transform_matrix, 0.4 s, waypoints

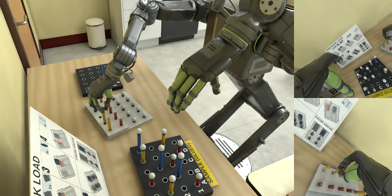R 637 28 103, -1 0 -100, 100 1 -1, 4, tips 15 36 125, 24 54 126, 7 58 126, -9 40 63, -21 39 57. L 478 370 359, 0 0 -100, -100 0 0, 96, tips 15 12 123, 21 -106 124, 4 -106 125, -13 -107 122, -28 -104 102. Base. Camera 736 717 678, -30 -73 -61, -93 38 0
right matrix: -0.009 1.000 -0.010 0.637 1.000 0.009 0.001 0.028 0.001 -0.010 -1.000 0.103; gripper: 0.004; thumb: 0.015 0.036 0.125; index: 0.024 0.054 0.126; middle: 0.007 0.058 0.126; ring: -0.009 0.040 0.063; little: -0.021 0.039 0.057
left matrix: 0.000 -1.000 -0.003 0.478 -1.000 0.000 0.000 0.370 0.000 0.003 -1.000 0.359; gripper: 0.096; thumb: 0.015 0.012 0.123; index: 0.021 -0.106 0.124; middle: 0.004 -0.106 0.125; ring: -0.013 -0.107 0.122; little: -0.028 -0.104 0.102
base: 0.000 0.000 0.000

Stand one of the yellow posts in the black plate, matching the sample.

right matrix: 0.062 0.998 -0.010 0.672 0.998 -0.062 0.000 -0.025 -0.001 -0.010 -1.000 0.141; gripper: 0.000; thumb: 0.015 0.041 0.124; index: 0.024 0.051 0.125; middle: 0.007 0.057 0.125; ring: -0.010 0.040 0.062; little: -0.021 0.041 0.055
left matrix: 0.000 -1.000 -0.003 0.477 -1.000 0.000 0.001 0.370 -0.001 0.003 -1.000 0.359
